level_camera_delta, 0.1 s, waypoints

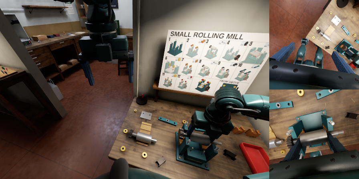R 278 418 216, 0 100 0, 96 0 -29, 76. L -73 170 269, 0 100 0, 99 0 12, 110. Base. Camera 547, 0 61 79, 100 0 0

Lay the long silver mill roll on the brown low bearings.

R499517500500500500490 L500500499500500501500 B500500500
